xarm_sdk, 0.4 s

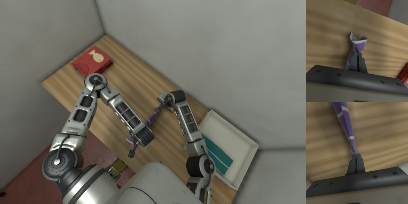R 495 140 896, -1 23 -97, 1 97 23, 2. L 267 140 897, -5 24 -97, 1 97 24, 2. Base. Camera 224 61 1653, 31 16 -94, 63 -77 8
right.set_servo_cartesian([494.9, 139.8, 896.0, 166.6, -0.6, 179.5])
right.set_gripper_position(17)
left.set_servo_cartesian([267.2, 140.2, 896.8, 166.2, -2.7, 179.9])
left.set_gripper_position(18)
base.move(0.0, 0.0, 0.0)

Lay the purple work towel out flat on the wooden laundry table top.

right.set_servo_cartesian([494.9, 114.2, 878.6, 163.5, -0.7, 179.6])
right.set_gripper_position(28)
left.set_servo_cartesian([266.7, 114.8, 880.0, 163.4, -2.1, 180.1])
left.set_gripper_position(28)
